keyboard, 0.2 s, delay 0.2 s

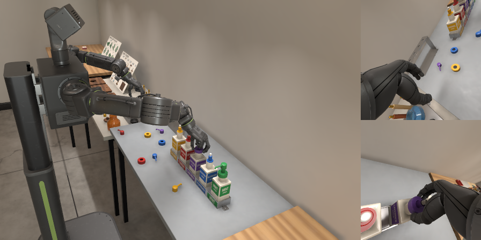R 110 670 1034, 0 100 0, 95 0 -32, 37, tips 12 12 104, 20 62 105, 5 63 106, -8 35 47, -18 35 43. L -239 625 1510, 0 100 0, -100 0 3, 45, tips 12 -11 104, 20 -68 105, 5 -68 106, -8 -34 55, -18 -33 50. Base. Camera 829, 2 45 89, 100 -4 0

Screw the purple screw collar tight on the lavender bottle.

R> d1 w2 q23 z8 thumb 1 2 0 index 0 -1 0 ring 0 0 -1 little 1 -1 2 L> w1
